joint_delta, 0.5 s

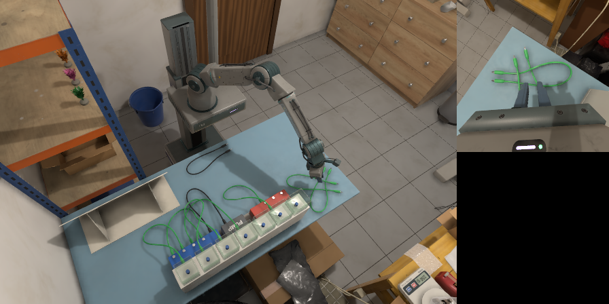R joints -29 55 -21 71 41 39 -47, 741 248 104, 32 25 -91, 62 -79 0, 17. Torso joints 510. Base. Camera 1020 -444 1266, -45 29 -84, 52 85 2

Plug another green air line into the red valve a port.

R494637528274465574517500 B500500500
